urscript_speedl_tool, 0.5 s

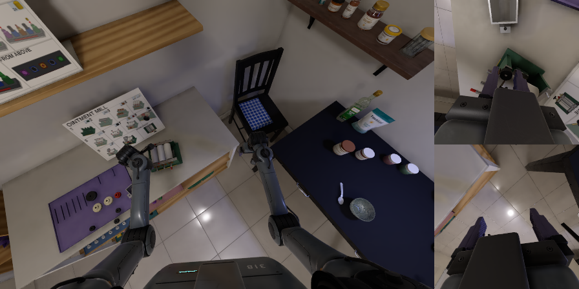R 189 823 265, 0 100 0, 100 0 6, 94. L -389 811 187, 0 100 0, -62 0 78, 34. Base. Camera 920, 0 93 36, 100 0 0

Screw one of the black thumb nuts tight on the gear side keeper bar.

speedl(in_tool([0.000, 0.000, 0.000, 0.00, 0.00, 0.00]), a=5) # right
rq_move(0) # right
speedl(in_tool([0.000, -0.002, 0.000, 0.00, -0.01, -1.81]), a=5) # left
rq_move(184) # left
set_base([0.000, 0.000, 0.000])
